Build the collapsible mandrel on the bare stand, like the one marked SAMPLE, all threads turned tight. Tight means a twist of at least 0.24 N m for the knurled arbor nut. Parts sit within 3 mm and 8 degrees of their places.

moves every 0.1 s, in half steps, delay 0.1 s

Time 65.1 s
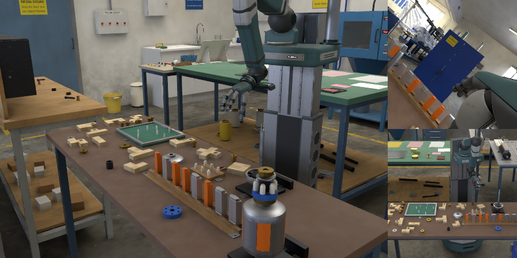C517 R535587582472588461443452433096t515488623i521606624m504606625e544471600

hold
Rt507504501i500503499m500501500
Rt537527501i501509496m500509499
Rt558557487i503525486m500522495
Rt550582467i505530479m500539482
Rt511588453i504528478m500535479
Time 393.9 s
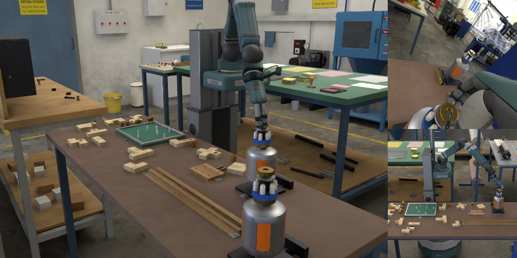C517 R553583533516599496481500402024t506527623i521567625m504567625e546482637

R488500503495528479500t523531488
R488500503494526481500
hold
R492500501499508494500
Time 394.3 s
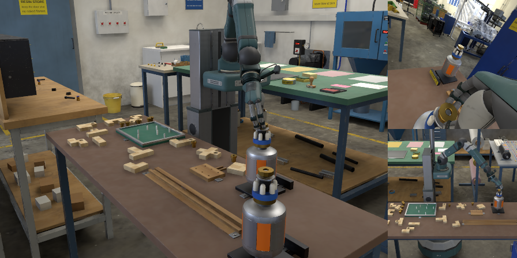C517 R553582534527596489464499407025t507528623i522568625m504568625e545481639

hold
hold
Rt513523493i498483495m500493498
Rt507508499i499494499m500498500
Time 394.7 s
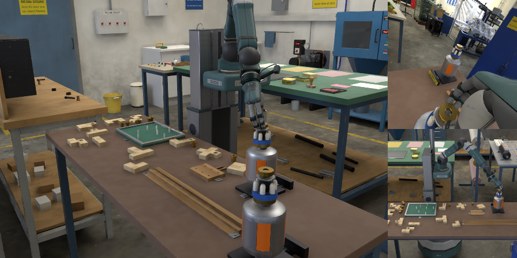C517 R553582534528595489464500407025t507528623i522568625m504568625e545481639

Rt500499500i500501500m500501500
Rt501497500i500503500m500503500
Rt501495500i500505500m500505500
Rt506486500i500512499m500513500
Rt507488501i499510499m500508500
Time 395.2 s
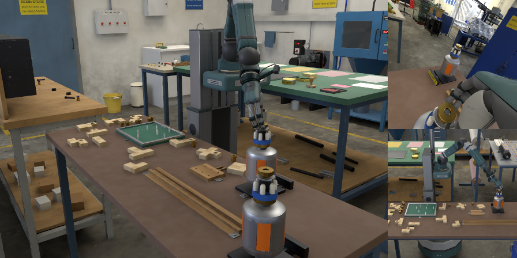C517 R552582534528595488463500407032t506524623i522572626m504571625e545481639

Rt507493501i499505500
hold
hold
Ri500499500
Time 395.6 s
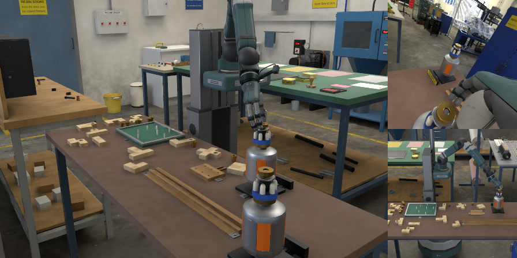C517 R552582534529595488462500407050t514514624i521580626m504579625e545481639

hold
Rt501500500
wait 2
R504500498503488510500
R510500497506474519500
R511498495506462529500
R511498495506456533500
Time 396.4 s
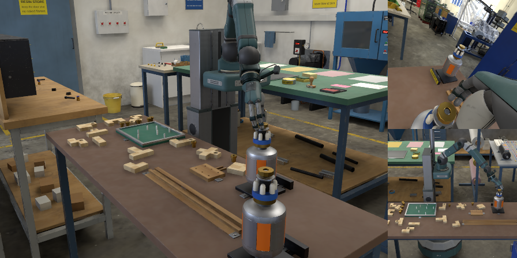C517 R553583533523597493471500404050t515514624i521580626m504579625e545482638

R508498499504452535500
R507500500502452536500
R507500500497450535500
R508500503494452535500
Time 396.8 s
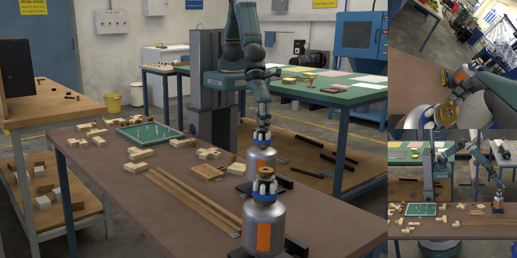C517 R553582533499600499505499400050t515514624i521580626m504579625e547483637

R507502505491454533500
R507502505491460530500
R505502503491470523500
R503500502493480517500
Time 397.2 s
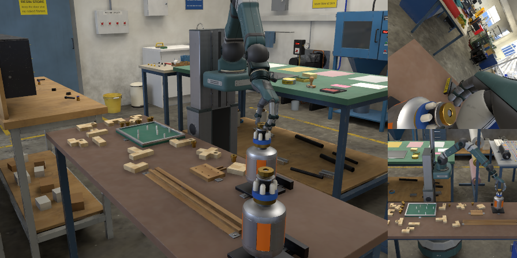C517 R554583534476596490538500408050t515514624i521580626m504579625e548482638

R502500501496488509500
hold
R500500500
hold
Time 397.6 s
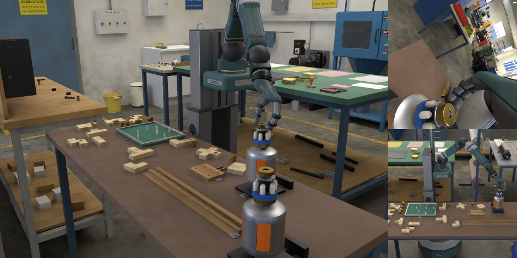C517 R554583534470594483547500412050t515514624i521580626m504579625e549482638

Rt500505500i500495500m500495500
hold
Rt500505500i500494500m500495500
Rt500504500i500494500m500495500
Rt500504500i500494500m500495500
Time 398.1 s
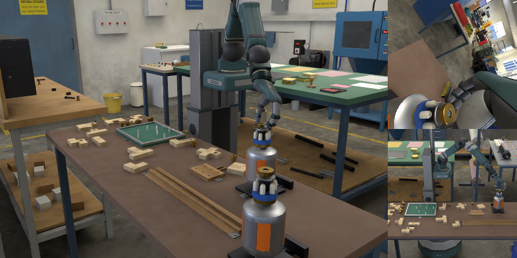C517 R554583534470594483547500412040t515519624i521574626m504574625e549482638

Rt500504500i500494500m500495500
Rt500504500i500494500m500495500
Rt500504500i500499500m500495500
Rt500499500m500495500
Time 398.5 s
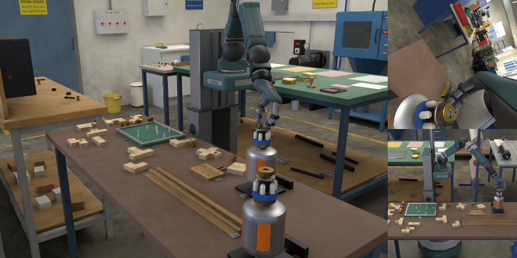C517 R554583533470594483547500412030t515522624i521568626m504568625e549482638

Rt500505499i500493498m500499499
Rt501517496i500485496m500496498
Rt502525493i499482495m500493497
Rt502522494i499484496
Rt502522494i499483495m500492498
hold
Rt502523493m501492497
hold
R497500500501502498500t502525492i499482494
R496500499504510491500
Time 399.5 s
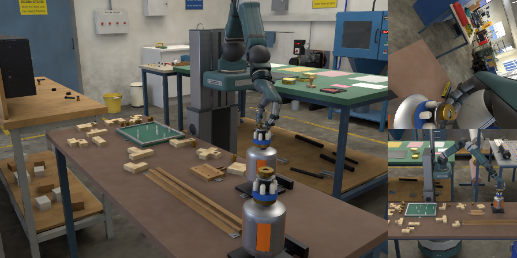C517 R554583533470594483547500412026t516524624i522566626m504566625e549482638

R495498497508520486500t502526492m500491497
R493498495508526481500t503528490i498479492m500490496
R492498497507528480500t504530489
R490498497507528480500
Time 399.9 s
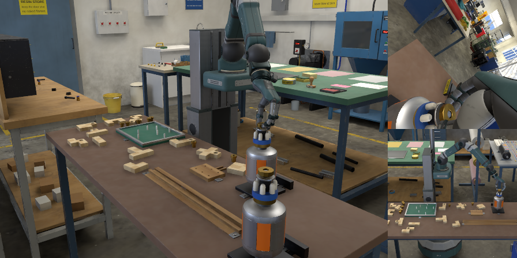C517 R554583533475596490539500408026t514524624i522565626m504566625e548482637

R490498497507530480500t507531489
R487498498504528481500
R487498498503526482500t511531489m500489496
R486498500503518490500
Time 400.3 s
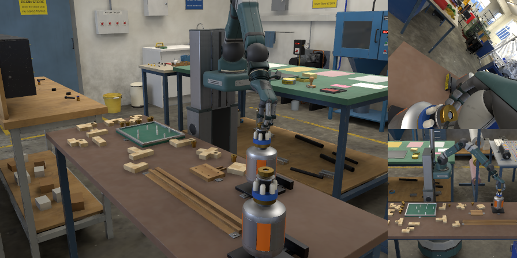C517 R555583533489599498519500402026t509525624i522564625m504567625e547483637

R487498501501508496500
R488498499t514531489i498481493m501488496
hold
R488498499501504498500
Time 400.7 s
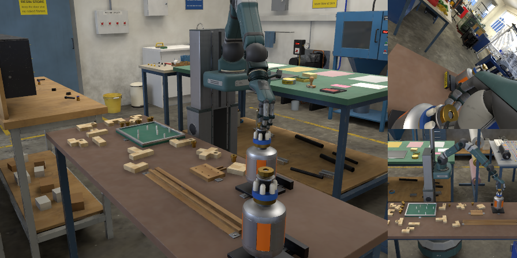C517 R555583533495600499511500401026t509525624i522564625m504568625e547483637

R486498500500512493500t515531489
R484498501500522486500
R483498500500530480500
R486500502498530479500
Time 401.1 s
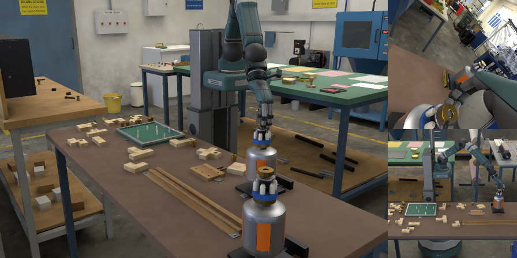C517 R554583533500600500503500400026t511525624i523565626m505567625e547483637

R490500503498530479500t513531489i497478492m500492497
R489500502498530479500
R489500505498530479500t516531489
R489500505495528479500
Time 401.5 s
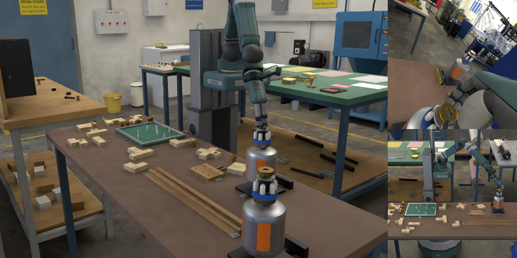C517 R553583533515599497482499402025t510525624i521566626m505565624e546482637

R489500505495528479500
R487500505496524482500t520531488m500490497
R488500506497516488500
R489500505
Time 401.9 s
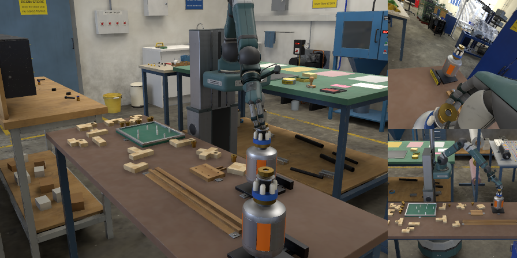C517 R553582533527596490465500406025t508526623i521567626m505566625e545481638

hold
hold
Rt512516496i499488496m500495498
Rt499500500i500499500m500499500
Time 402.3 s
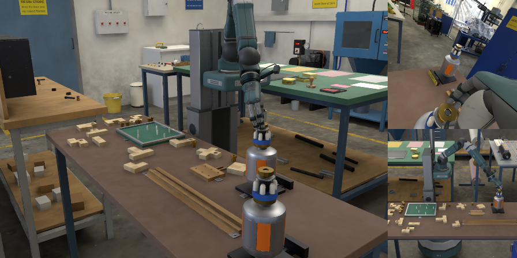C517 R553582533528595488463500407025t508526623i521567626m505566625e545481639

Rt500498500i500502500m500502500
Rt500496500i499504500m500504500
Rt503490500i499510499m500510500
Rt505488500i500513498m500512500
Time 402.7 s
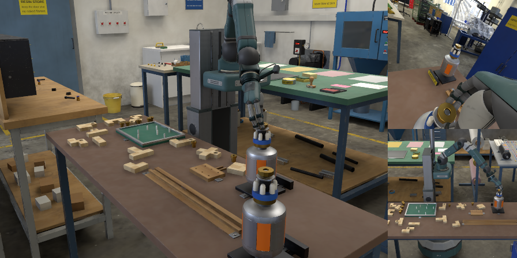C517 R552582534529595488462500408030t508524623i521571627m505569625e545481639

Rt505492501i500508499m500508500
Rt504497501i500502500
Rt503500501i500498500
hold
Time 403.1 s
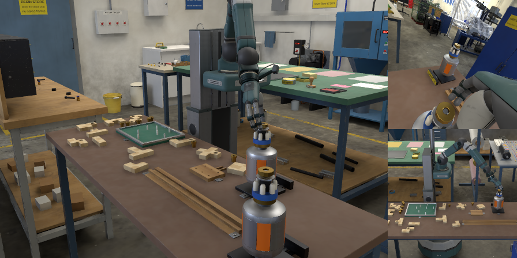C517 R552582534529595488462500408051t514514624i521580625m504580625e545481639

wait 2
R500482500
R500462500
R501444506500498503500
R501432513501494506500
